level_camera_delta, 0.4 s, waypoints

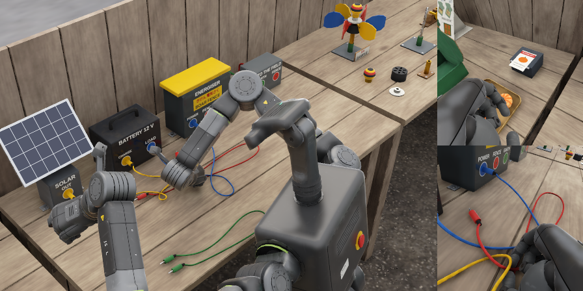R -109 1238 1362, -28 90 32, 65 -7 75, 0, tips 18 35 106, 19 56 108, 7 44 74, -10 40 66, -21 39 60. L -306 949 906, 0 90 43, 98 -8 18, 12, tips 17 -28 106, 17 -66 108, 6 -43 74, -10 -40 66, -21 -39 59. Base. Camera 1236, 0 63 78, 100 0 0

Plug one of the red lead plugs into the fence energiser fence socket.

R501502501500500500500t500497501i502492499m500500500r500500499l500500500 L500500500500500500501t501501500m500500500r500500500l500500500 B500500500
